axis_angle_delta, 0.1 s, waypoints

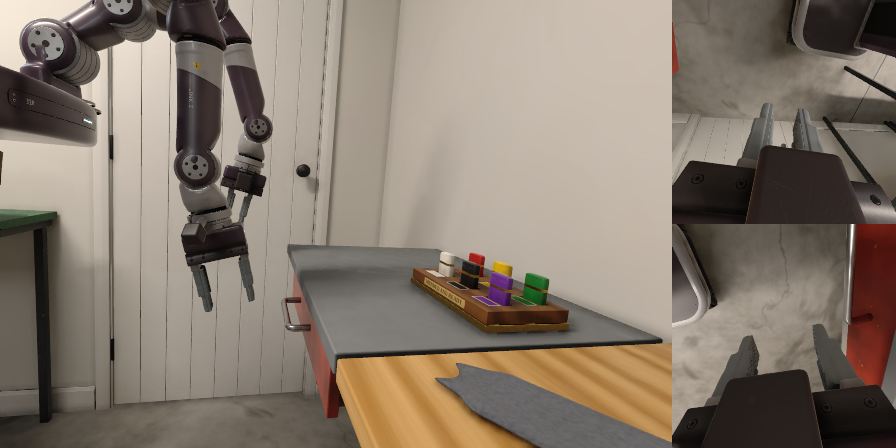R 420 -80 770, 24 0 -97, 97 0 24, 60. L 412 169 873, -22 0 -98, -98 -1 22, 24. Base. Camera 444 -667 978, 25 96 -12, 97 -25 7

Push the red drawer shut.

done
